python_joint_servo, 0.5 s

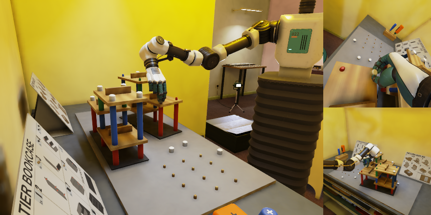R joints 54 36 49 59 -99 -69, 548 -461 204, -2 3 -100, 58 82 1, 12, tips 16 32 124, 24 62 125, 6 57 125, -10 43 56, -22 42 51. Torso joints 447. Base. Camera 1311 93 450, -78 -55 -30, -58 81 1
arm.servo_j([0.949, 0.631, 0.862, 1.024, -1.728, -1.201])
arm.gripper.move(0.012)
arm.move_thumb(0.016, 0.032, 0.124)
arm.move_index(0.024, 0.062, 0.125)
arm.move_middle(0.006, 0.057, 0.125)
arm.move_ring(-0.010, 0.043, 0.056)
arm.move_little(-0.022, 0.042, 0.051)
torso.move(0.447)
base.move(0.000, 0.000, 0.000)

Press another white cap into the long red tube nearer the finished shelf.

arm.servo_j([0.936, 0.634, 0.892, 1.028, -1.730, -1.188])
arm.gripper.move(0.032)
arm.move_thumb(0.016, 0.023, 0.124)
arm.move_index(0.025, 0.071, 0.126)
arm.move_middle(0.007, 0.070, 0.125)
arm.move_ring(-0.010, 0.040, 0.061)
arm.move_little(-0.021, 0.040, 0.055)
